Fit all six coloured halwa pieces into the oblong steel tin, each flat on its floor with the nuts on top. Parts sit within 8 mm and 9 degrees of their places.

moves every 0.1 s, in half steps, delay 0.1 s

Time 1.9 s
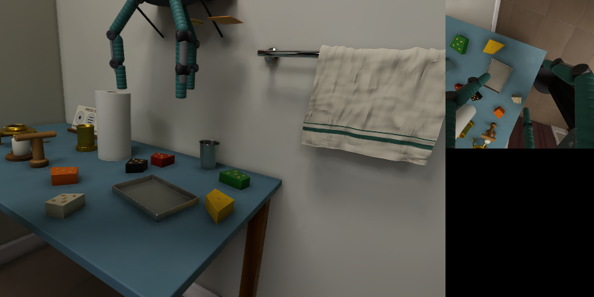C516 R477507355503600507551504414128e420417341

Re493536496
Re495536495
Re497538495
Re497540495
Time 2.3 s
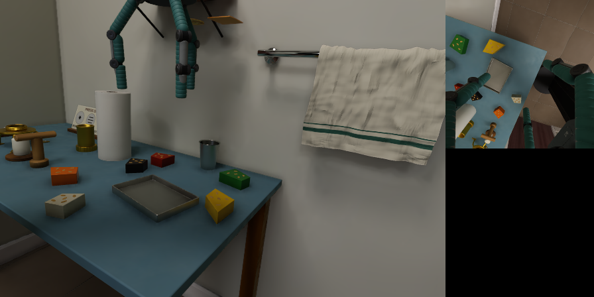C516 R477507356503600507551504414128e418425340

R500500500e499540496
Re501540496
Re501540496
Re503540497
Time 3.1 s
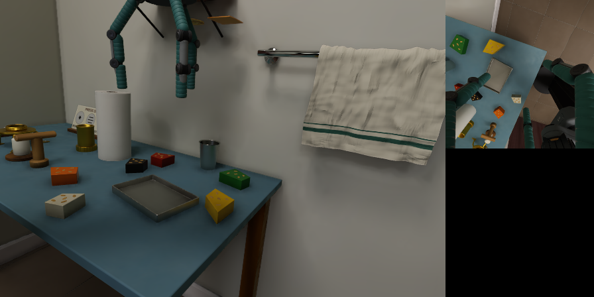C516 R477506356503600507551504414128e418440338

Re511542496
R500502500e513536497
Re511530496
R502502500e511524498
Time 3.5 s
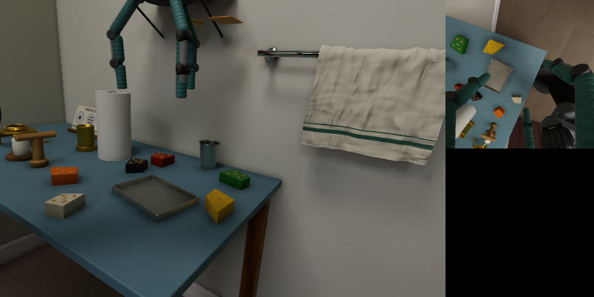C516 R477507355503600507551504414128e420449337

Re511522498
Re509518498
hold
Re504510499
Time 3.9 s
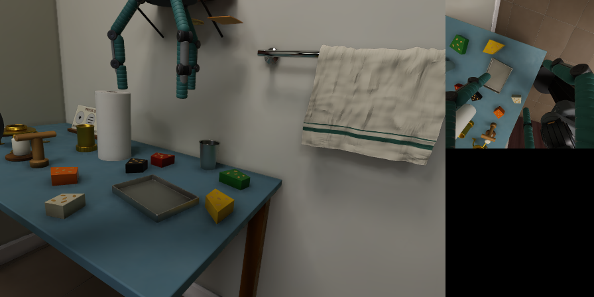C516 R477507356503600507551504414128e422454337

R500502500
hold
hold
hold
R503508505502500499471
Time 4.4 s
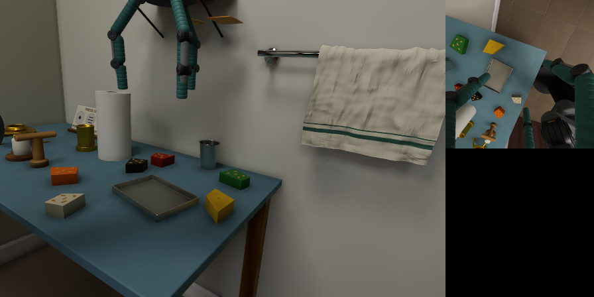C516 R477507356503600507551504414128e423455337

R509518514
R520538529505502495500
R533558543508504494500
R537568552510506492500
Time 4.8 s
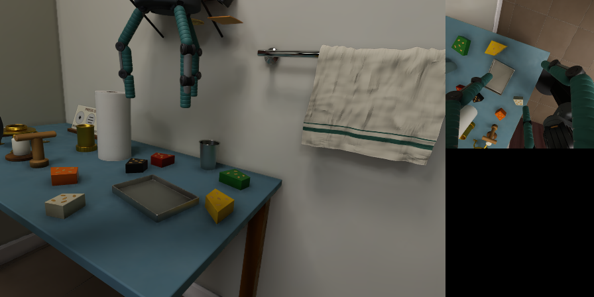C516 R480513360505599510551506414113e423456339

R541572555512506491500
R540572557513504489500
R542572557513504489500
R542572557513506489500
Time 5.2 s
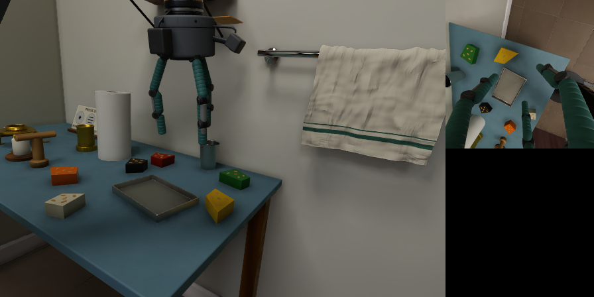C516 R489529372511598518548511413099e425458344

R543574555513506489500
R541574555512504491500
R540576557512504491500
R541576555512506491500
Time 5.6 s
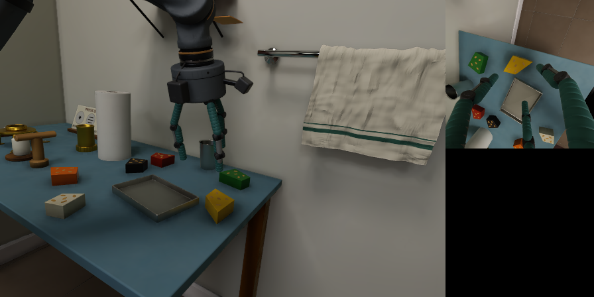C516 R498545384517595526546516413099e432464349

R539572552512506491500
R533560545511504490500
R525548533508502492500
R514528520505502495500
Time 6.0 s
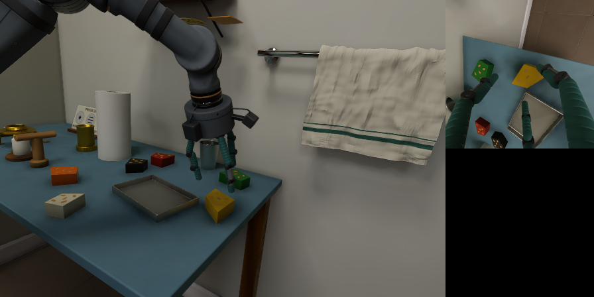C516 R506559395524592533544520412099e438470354

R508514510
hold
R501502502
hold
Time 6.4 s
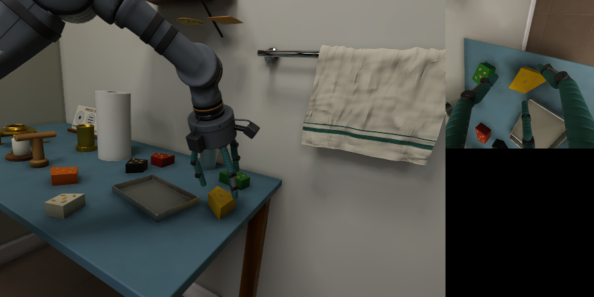C516 R508562397525591534544521412099e439471355

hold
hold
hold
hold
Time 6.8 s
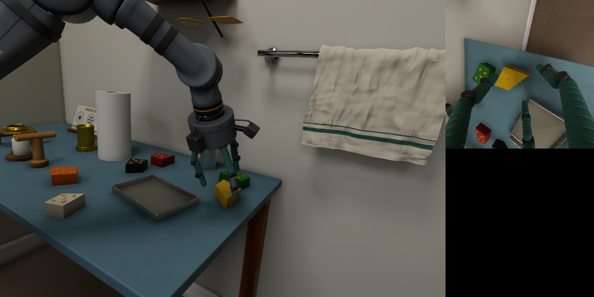C516 R508562397525591534544521412099e439471355

hold
R501500506
R503500515
R509504531502500499500
R516506547
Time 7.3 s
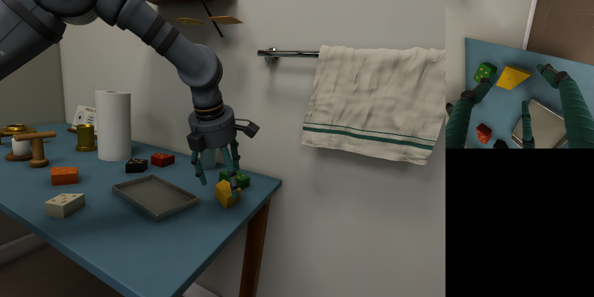C516 R509563400525590534544521413099e440473356

R516506555502500499500
R516506555
R514506546503500497500
R512506536
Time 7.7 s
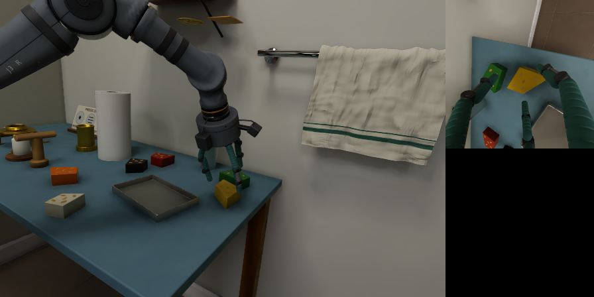C516 R512564412526590535544522413099e443478362

R507502522
R504500511
R501500504
hold
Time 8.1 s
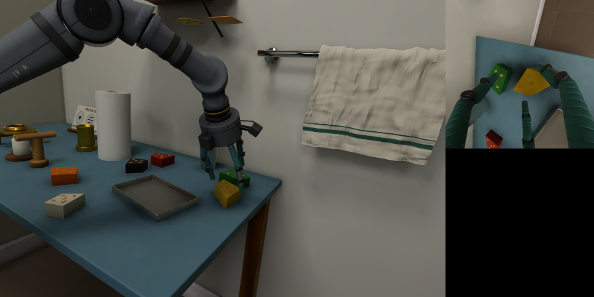C516 R513564415527589536544522413099e444479364

hold
hold
R500506500500500500496
R500512500
R500520500
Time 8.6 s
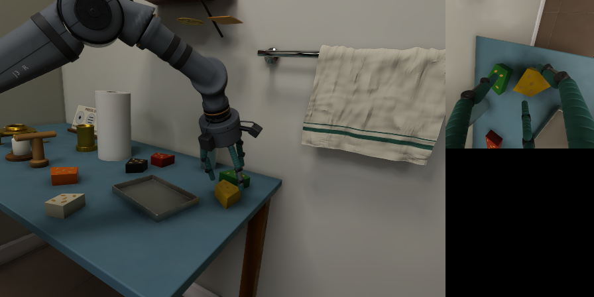C516 R513566415527589536544522413095e444480364

R500522500
R500518500
R500510500
hold
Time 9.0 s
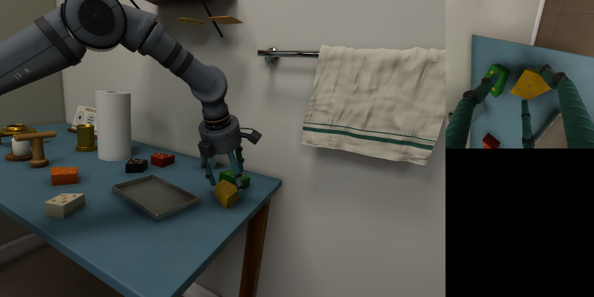C516 R513569415527589536544522413095e445481365

hold
R500500500500500500487
hold
hold
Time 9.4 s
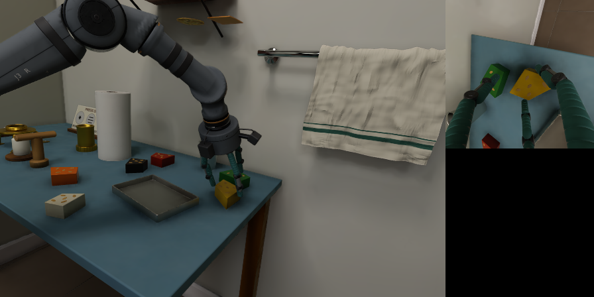C516 R513570415527589536544522413087e445481365

hold
hold
hold
R500492498500500500497
R498484500
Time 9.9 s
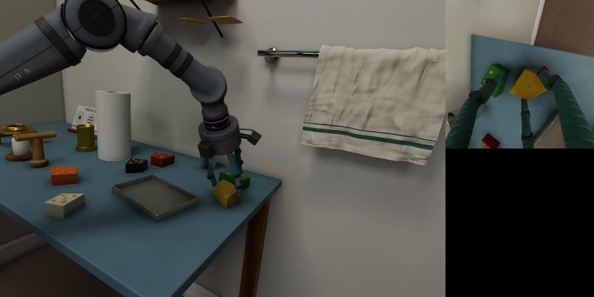C516 R513569415527589536544522413084e445481364

R490472500
R476466498500498500500
R448470496500494500500
R421478496500492500500
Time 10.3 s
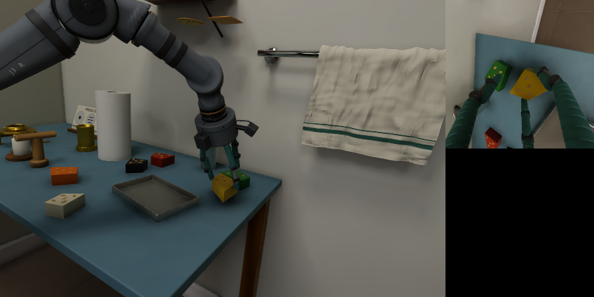C516 R507563414526589537546522414084e439475363

R402488498500490500500
R396496496500488500500
R399502495500488502500
R400504495500490502500
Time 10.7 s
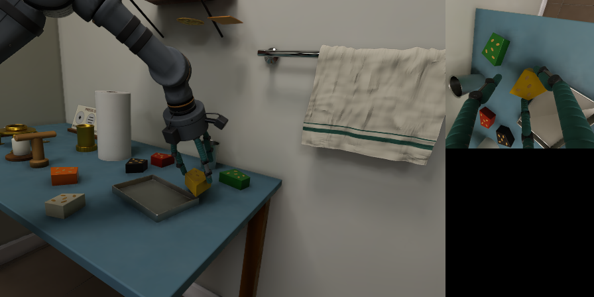C516 R488562414524589539552522418084e427469362

R411506496498490501500
R425506497498492501500
R449504498500494502500
R472504498500496502500
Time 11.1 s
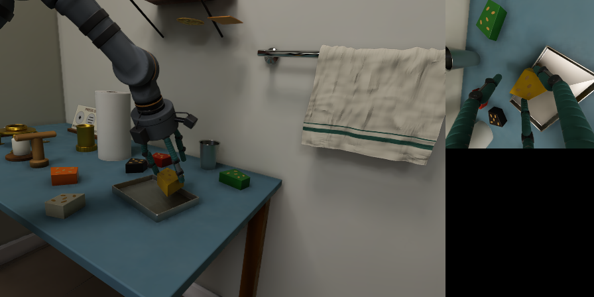C516 R469563413522589541558522421084e412463360

hold
R498502500
hold
hold
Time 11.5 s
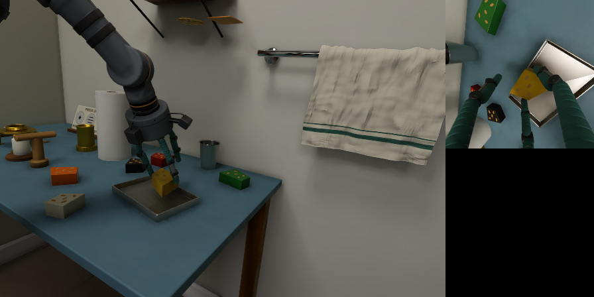C516 R468563413520589541558522422084e412463360

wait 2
R500500498498500500500
R500502498
R500504500
R500512500
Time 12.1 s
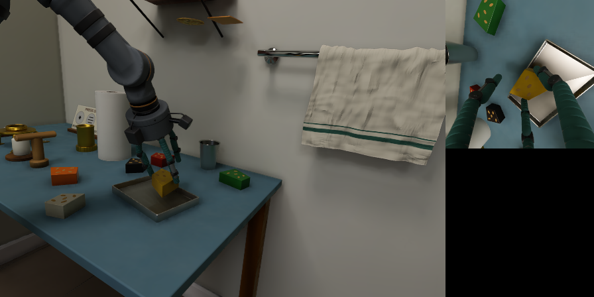C516 R468564413521589540558522422084e412463360

R500518500
R502518500
R502514500
R500510500
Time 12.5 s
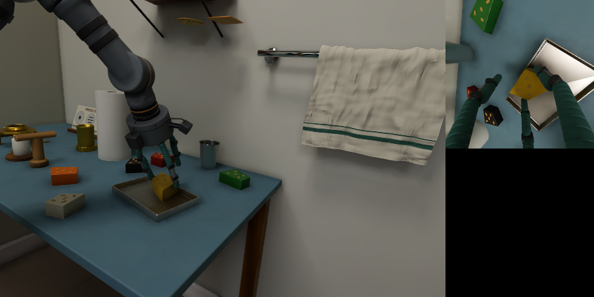C516 R468567413520589540558522422084e413464361

hold
R500500500
hold
hold
R500500500500502500506
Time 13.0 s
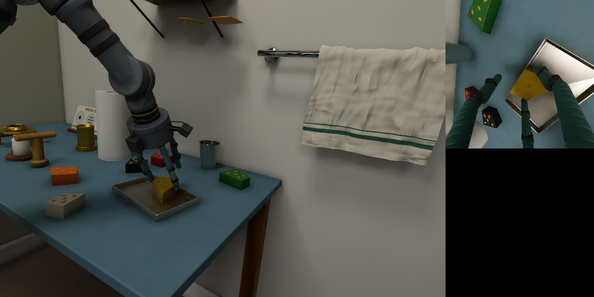C516 R468569413521589540558522422084e414465361

hold
hold
hold
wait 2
R500494500
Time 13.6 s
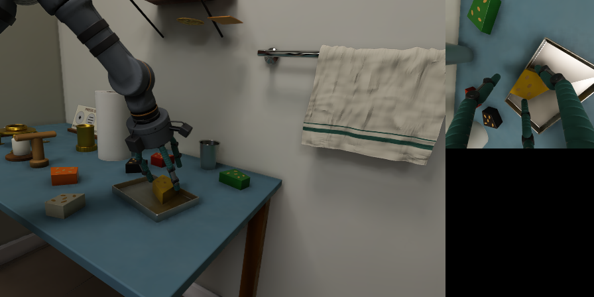C516 R468569413521589540558522421090e414465362

R500484500
R502474500500498500500
R507468504499494498500
R525470514494478488500
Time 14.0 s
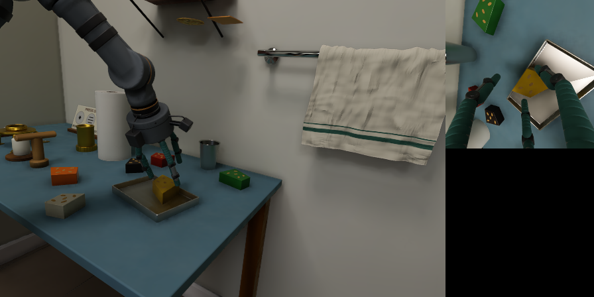C516 R469563414521589540559521422090e412463360

R547480527491458477528
R571490541485440466500
R587496549483426459500
R593500552481422457500
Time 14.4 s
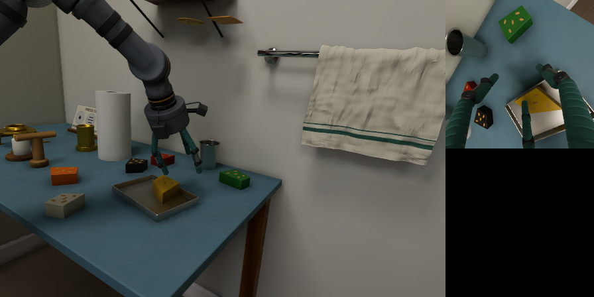C516 R480560420524589539585500447102e418465363

R596500553480420454500
R594502555478422454500
R594506555478422454500
R592510554478424454500
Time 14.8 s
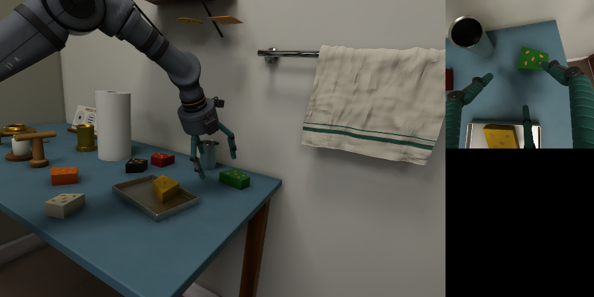C516 R504561433530587540591461515118e437477371

R589510549479428456500
R574508544482438463500
R558508532486454472500
R536504523492472480500
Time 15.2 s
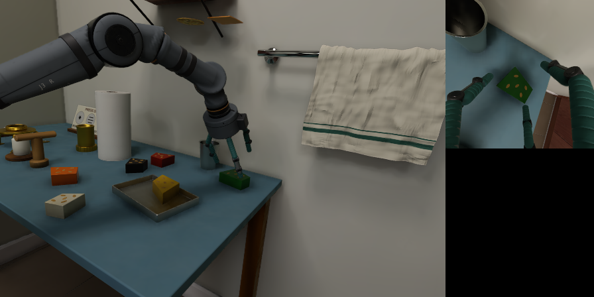C516 R519563441534585541564447556118e447487375

R518502512496486489500
R505500505
hold
hold
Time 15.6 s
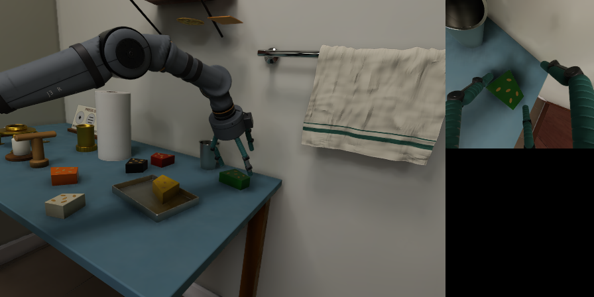C516 R522563444536584541554445564118e451492376

hold
R502506500500500500496
R502514500
R502522500502502500500
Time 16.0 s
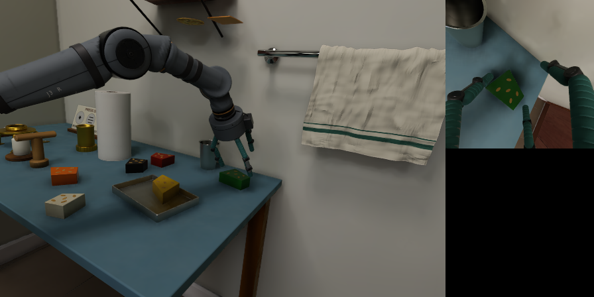C516 R523565444536584541554445564114e451493376

R502524500
R502516499
R500510498
R500504500
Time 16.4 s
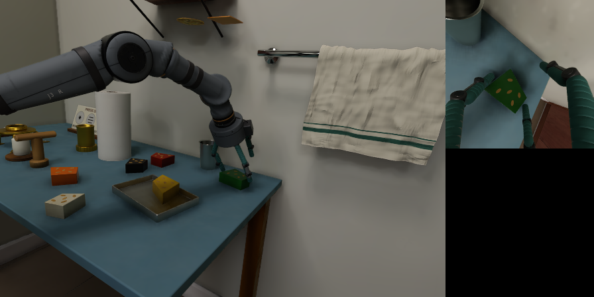C516 R523569444536583542555445563114e452494377

hold
hold
R500500500500500500487
hold
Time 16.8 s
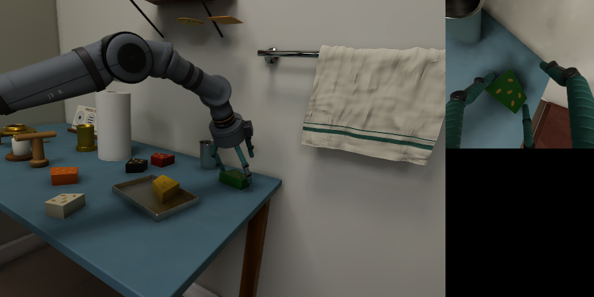C516 R523569444536583542555445563114e452494377

hold
hold
hold
hold
R500492500
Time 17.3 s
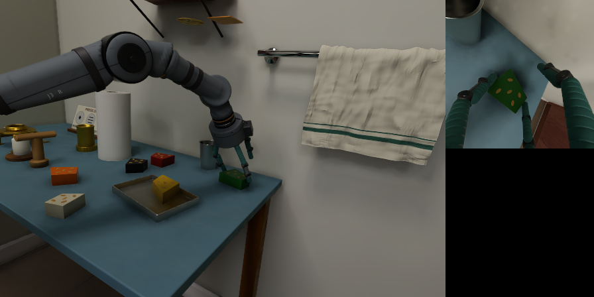C516 R523569444536583542555445563104e452494377

R499480498
R493462494
R481454485
R457456472
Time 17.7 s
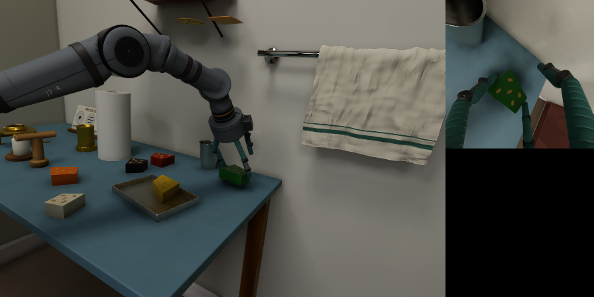C516 R521562442536583542555444563104e449489375

R436466458
R422478447
R419490442
R419498442
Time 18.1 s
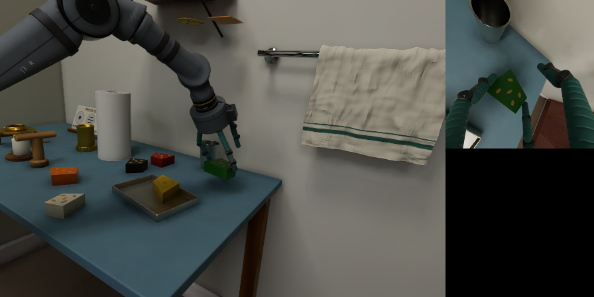C516 R505557431537583543554444562104e435472368

R418502444
R418502444
R417502442
R417502440
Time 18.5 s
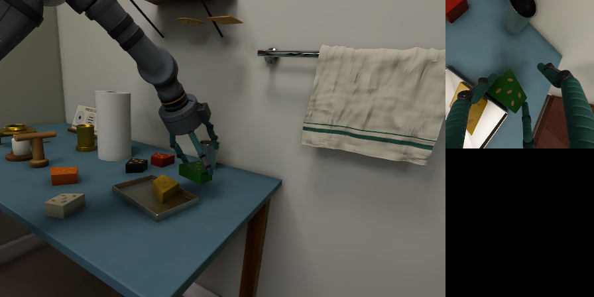C516 R488557419537583542554444562104e421462360

R419504442
R419506442
R422508445
R432510449e464486451
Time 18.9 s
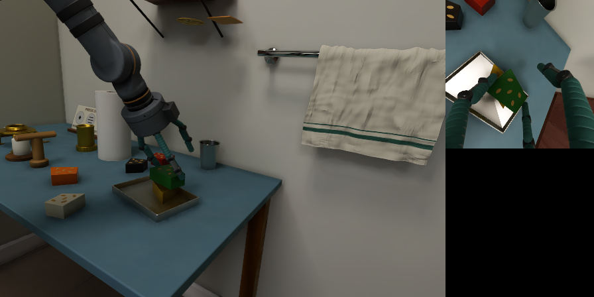C516 R470557407537583542555444562104e409455350

R442510458e479490450
R462512469498498501500e487494466
R479510483
R491510494
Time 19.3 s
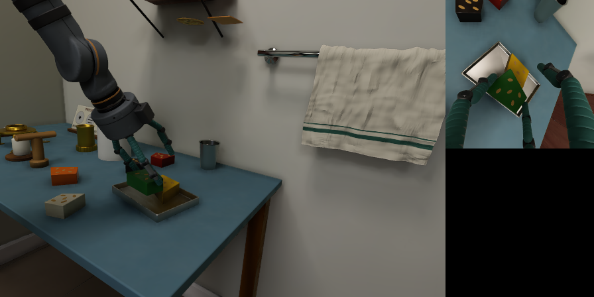C516 R461558400537583542554444563104e405454342

Re499500506
hold
hold
hold
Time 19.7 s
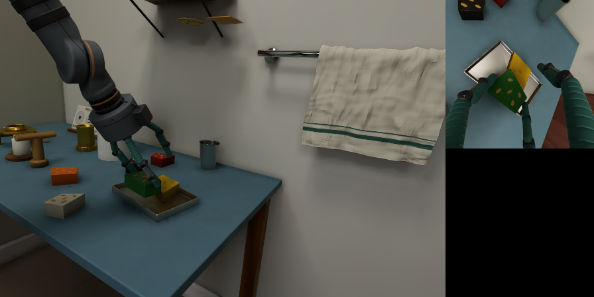C516 R461559400536583541554445563104e405454343

hold
hold
Re494500507
hold
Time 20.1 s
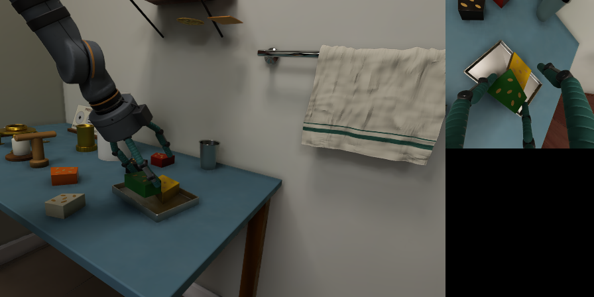C516 R461559400536583541554445563104e405454343

R498502501
R500508500502502500500e497502512
R500516502501502502500e498504524
R499524504500500500500e503506531
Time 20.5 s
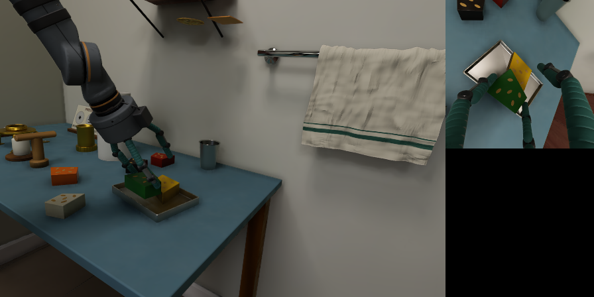C516 R461561400536583542555445562104e404454345

R500528500e504510534
R500528498e501514529
R499522498e499514520
R499516496
